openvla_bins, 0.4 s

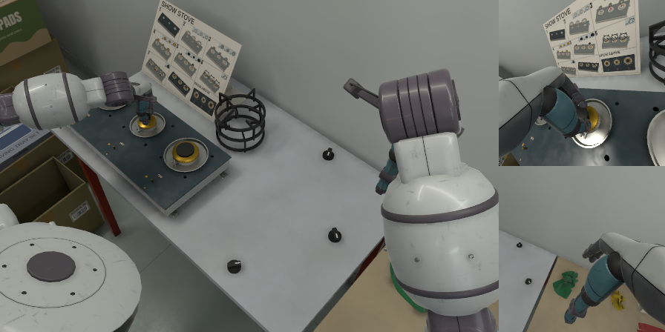R 280 -4 776, -1 62 78, 77 -49 40, 119, tips 21 -14 152, 30 130 154, 6 130 155. L -341 -173 1482, 0 60 80, -6 80 -60, 25, tips 22 -31 154, 30 -76 156, 6 -78 154. Base. Camera 1183, 1 -62 -78

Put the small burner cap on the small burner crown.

128 128 128 128 128 128 255 128 128 128 128 128 128 128 128 128 128 131 132 128 128 128 22 128 128 128 128 128 128 128 128 128 128 128 128
